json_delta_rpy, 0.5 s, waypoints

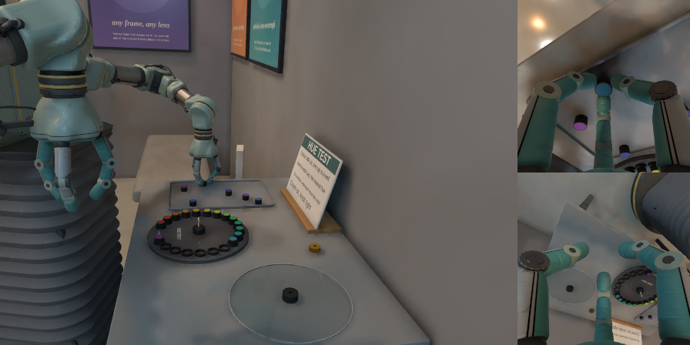R 361 -320 254, 0 0 -100, -30 95 0, 39, tips 0 -28 147, 24 14 147, -24 14 147. L 395 379 22, 0 0 -100, 95 30 0, 20, tips 0 18 146, 16 -9 146, -16 -9 146. Base. Camera 676 -838 491, -7 94 -33, 99 9 5

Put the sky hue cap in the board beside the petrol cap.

{"right": {"position": {"x": -0.2, "y": -0.1, "z": 0.1}, "index": {"index_x": 0.3, "index_y": 0.2, "index_z": 0.1}, "middle": {"middle_x": -0.3, "middle_y": 0.2, "middle_z": 0.1}}, "left": {"position": {"x": 5.6, "y": -14.1, "z": 36.7}, "rotation": {"roll": 0.0, "pitch": 0.0, "yaw": -0.3}, "grip": 0.01, "thumb": {"thumb_x": 0.0, "thumb_y": -10.4, "thumb_z": -4.5}, "index": {"index_x": -13.9, "index_y": 8.0, "index_z": -7.4}, "middle": {"middle_x": 13.8, "middle_y": 8.5, "middle_z": -7.5}}, "base": {"forward": -0.1, "left": 0.0, "turn_left": 0.0}}
